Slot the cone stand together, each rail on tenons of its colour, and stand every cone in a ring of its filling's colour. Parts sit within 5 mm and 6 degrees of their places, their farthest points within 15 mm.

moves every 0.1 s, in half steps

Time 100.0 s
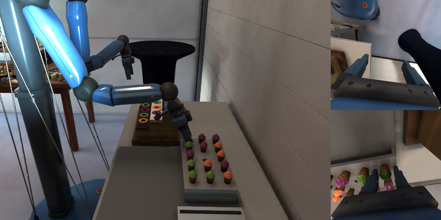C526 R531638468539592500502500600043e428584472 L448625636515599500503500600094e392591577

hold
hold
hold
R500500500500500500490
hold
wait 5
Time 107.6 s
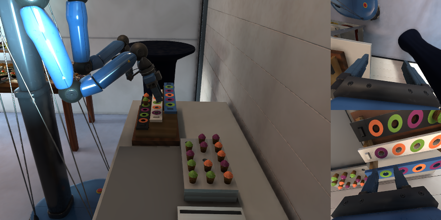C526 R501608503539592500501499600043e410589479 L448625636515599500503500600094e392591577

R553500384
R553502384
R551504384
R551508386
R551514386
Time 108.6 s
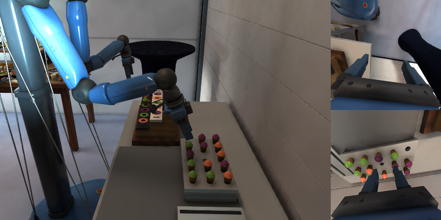C526 R528620442539592500501499600043e430582463 L448625636515599500503500600094e392591577

R514554472
R505534493
R500516502
hold
hold
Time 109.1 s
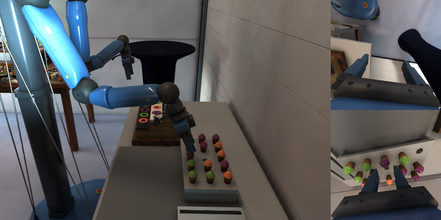C526 R530628439539592500502500600043e431582462 L448625636515599500503500600094e392591577

hold
hold
R500504500
R500510500
R500526500
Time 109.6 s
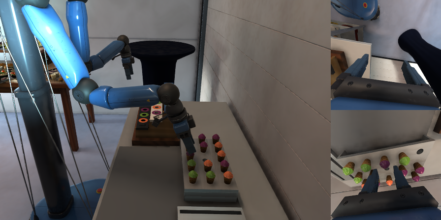C526 R530629439539592500502500600043e431582462 L448625636515599500503500600094e392591577

R502540500
R500538500
R500528500
R500518500
R500508500
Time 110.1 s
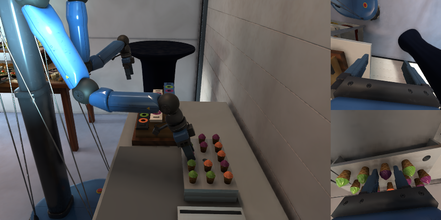C526 R530638439539592500502500600043e431582462 L448625636515599500503500600094e392591577

hold
hold
R500500500500500500490
hold
hold
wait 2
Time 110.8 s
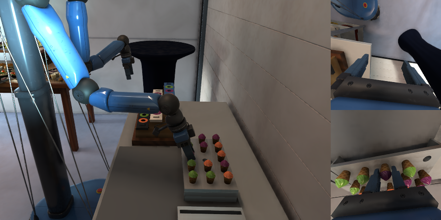C526 R530638439539592500502500600033e431582462 L448625636515599500503500600094e392591577

hold
hold
hold
R500498500500500500497
hold
hold
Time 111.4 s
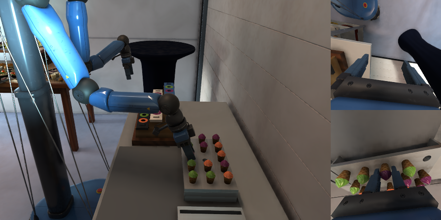C526 R530638438539592499502500600031e431582462 L448625636515599500503500600094e392591577

R498494500
R498476500
R500454500
R498432502
R493416505
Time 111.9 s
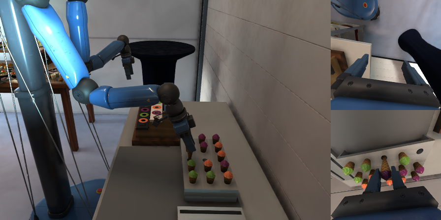C526 R530626439539592499502500600031e431582462 L448625636515599500503500600094e392591577

R473418519
R447430540
R424446559
R412458573
R410468585
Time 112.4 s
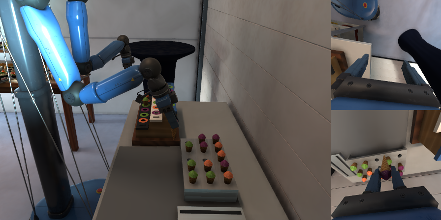C526 R512610453540592499502500600031e419587467 L448625636515599500503500600094e392591577

R414476592
R421482599
R428486604
R434490608
R439492613
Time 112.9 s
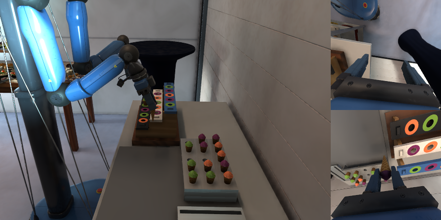C526 R493605478540592499502500600031e400591474 L448625636515599500503500600094e392591577

R449494618
R458496622
R468500625
R476506626
R482514625
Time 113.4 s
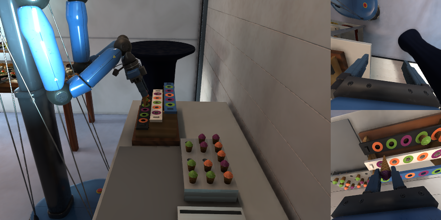C526 R482605514540592499502501600031e399591477 L448625636515599500503499600094e392591577

R488524622
R495538602
R499550572
R499546540
R500532516
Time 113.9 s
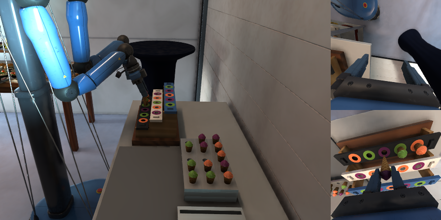C526 R481615534539592499502500600031e403590483 L448625637515599500503500600094e392591577

R500516502
hold
hold
R500500502
hold
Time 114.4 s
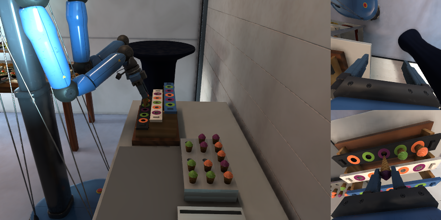C526 R481617534539592499502500600031e403590483 L448625636515599500503500600094e392591577

hold
R500504500
R500508500
R498522500
R498536500
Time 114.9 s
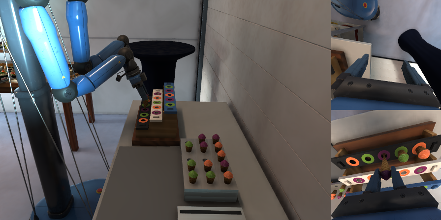C526 R481620534539592499502500600031e402590482 L448625636515599500503500600094e392591577

R500544500
R500546500
R498538500
R498526500
R500514500
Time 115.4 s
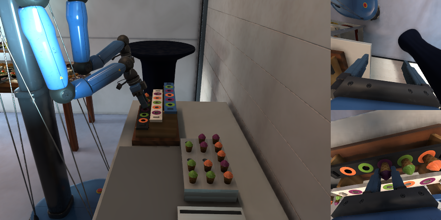C526 R481630534539592499502500600031e400590481 L448625636515599500503500600094e392591577

R500506500
R500502500
hold
hold
R500500500500500500512
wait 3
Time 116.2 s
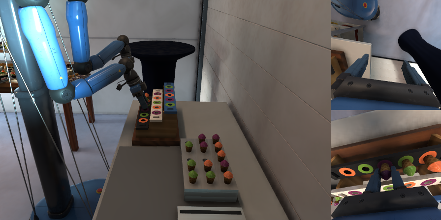C526 R481631534539592499502500600038e400590480 L448625636515599500503500600094e392591577

hold
hold
R500498500
R500492500
R500482500
R500458500
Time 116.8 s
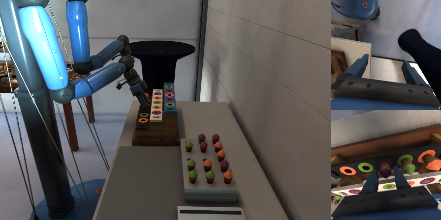C526 R481630534539592499502500600043e400590481 L448625636515599500503500600094e392591577

R503436494
R515428474
R533432448
R549446420
R561464401
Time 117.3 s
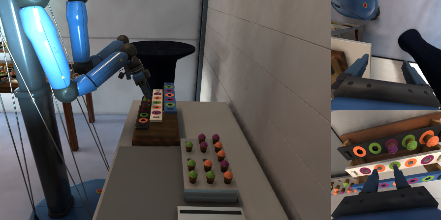C526 R486613526539592500501500600043e404590481 L448625637515599500503500600094e392591577

R566478392
R567486390
R567494390
R569498390
R569502390
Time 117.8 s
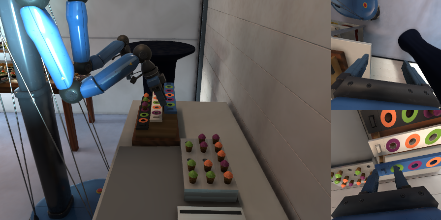C526 R504608496539592500501499600043e412589478 L448625636515599500503500600094e392591577

R568506392
R569514390
R566524392
R562540397
R556554408
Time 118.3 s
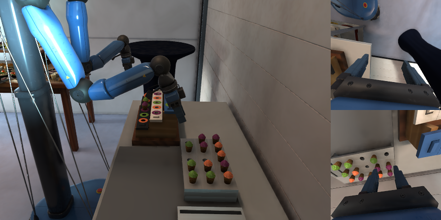C526 R522612466539592500501500600043e425585470 L448625636515599500503500600094e392591577

R541566435
R523568463
R510550485
R502526498
R500510502500500500500
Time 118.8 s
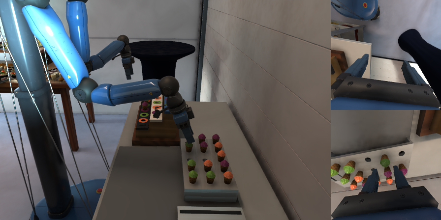C526 R530628453539592500501500600043e429583467 L448625636515599500503500600094e392591577

hold
hold
R500504500
R500512502
R500526502
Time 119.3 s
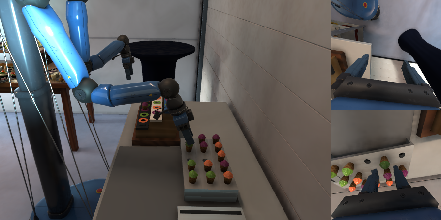C526 R530630453539592500501500600043e429583467 L448625636515599500503500600094e392591577

R500538502
R498538502
R498530500
R500518500
hold
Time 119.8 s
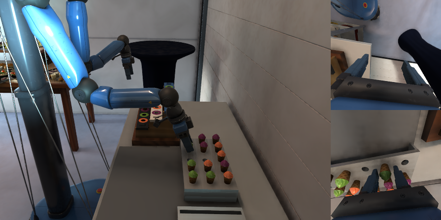C526 R530638454539592500501500600043e428583467 L448625636515599500503500600094e392591577

R500500500
hold
hold
R500500500500500500490
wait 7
R500500500500500500497
hold
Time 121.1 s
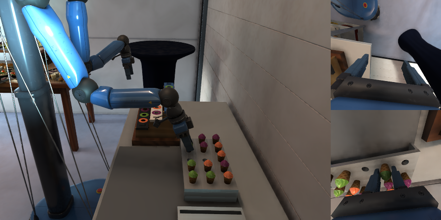C526 R530638453539592500501500600033e429583467 L448625636515599500503500600094e392591577

R500498500
R500494500
R498474502
R498446502
R496424501
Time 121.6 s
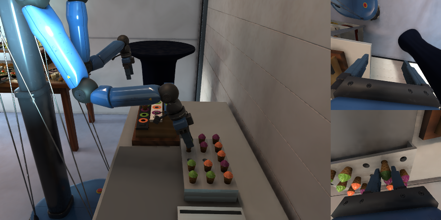C526 R530634454539592500501500600031e428583467 L448625636514599500503500600094e392591577

R492410503
R470412510
R436424524
R410440541
R394456555
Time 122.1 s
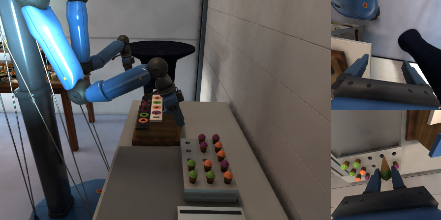C526 R518611459539592500501500600031e421586469 L448625636514599500503500600094e392591577

R393468567
R397476580
R408484591
R421490601
R433494612
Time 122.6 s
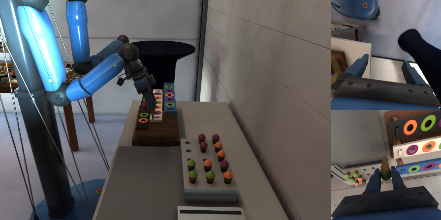C526 R491604481540592499502500600031e400591474 L448625636515599500503500600094e392591577

R446500620
R460510624
R472520623
R482536609
R492552582
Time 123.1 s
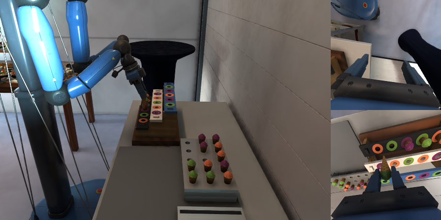C526 R481608513539592499502500600031e398591476 L448625636515599500503500600094e392591577

R496552548
R499538520
R499522504
hold
hold
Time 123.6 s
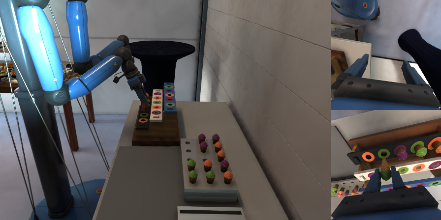C526 R481616519539592500502500600031e397591476 L448625636515599500503500600094e392591577

hold
R500504502
R500510500
R500524500
R502538500
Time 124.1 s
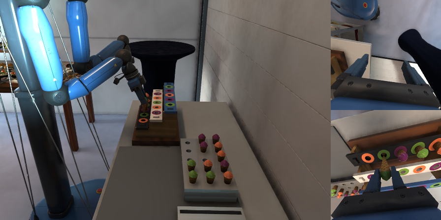C526 R481618520539592500501500600031e396591476 L448625636515599500503500600094e392591577

R500546500
R498548500
R498540500
R500528500
R500514500
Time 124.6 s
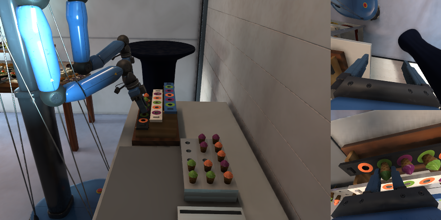C526 R481630520539592500501500600031e394591474 L448625636515599500503500600094e392591577

R500506500
hold
hold
R500500500
hold
hold
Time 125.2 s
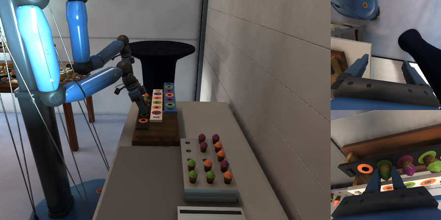C526 R481631520539592500501500600031e394591474 L448625636515599500503500600094e392591577

hold
hold
hold
hold
hold
R500500500500500500512
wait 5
R500498500
R500494500
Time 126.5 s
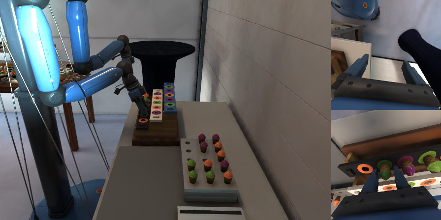C526 R481631520539592500501500600043e394591474 L448625636515599500503500600094e392591577

R500482500
R500454500
R505430495
R520422472
R535428448
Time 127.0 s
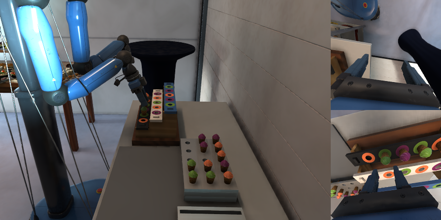C526 R482619518539592500501499600043e397591476 L448625636515599500503500600094e392591577

R552446422
R567466402
R572484392
R573496390
R573504390
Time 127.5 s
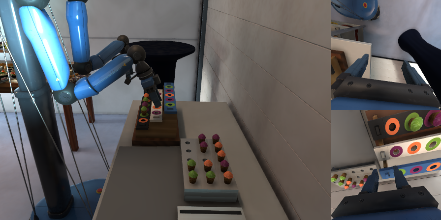C526 R500609491539592500501499600043e407590476 L448625636515599500503500600094e392591577

R572508392
R572512392
R573514390
R573518390
R572520392
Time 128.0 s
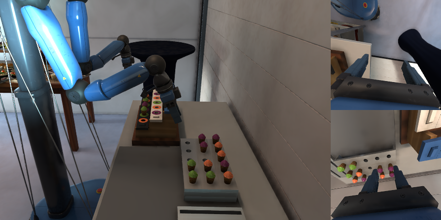C526 R520612461539592500501499600043e423586470 L448625636515599500503500600094e392591577

R570522392
R570526394
R570532396
R567538402
R555546420
